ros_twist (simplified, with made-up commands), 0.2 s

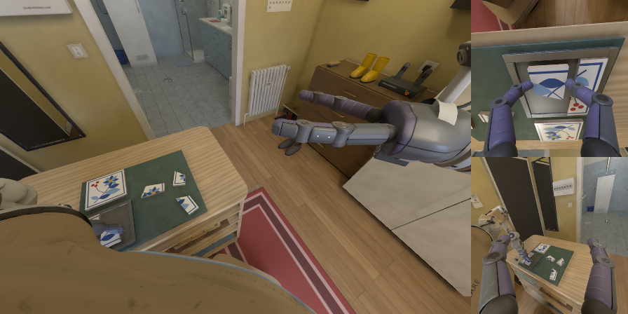R 278 49 534, 11 99 -8, 97 -12 -20, 126, tips 0 -74 146, 0 74 147. L 46 512 46, 10 11 -99, -76 65 -1, 52, tips 0 33 146, 0 -35 146. Base. Camera 70 60 648, 61 23 -75, 38 -92 2

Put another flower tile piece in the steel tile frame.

right_twist: {linear: {x: 0.000, y: 0.000, z: 0.000}, angular: {x: 0.00, y: 0.00, z: 0.00}}
right_gripper: {position: 0.126}
right_thumb: {thumb_x: 0.000, thumb_y: 0.000, thumb_z: 0.000}
right_index: {index_x: 0.000, index_y: 0.000, index_z: 0.000}
left_twist: {linear: {x: 0.000, y: 0.001, z: -0.042}, angular: {x: 0.01, y: -0.02, z: 0.01}}
left_gripper: {position: 0.037}
left_thumb: {thumb_x: 0.000, thumb_y: 0.000, thumb_z: 0.000}
left_index: {index_x: 0.000, index_y: 0.000, index_z: 0.000}
cmd_vel: {linear: {x: 0.000, y: 0.000}, angular: {z: 0.00}}
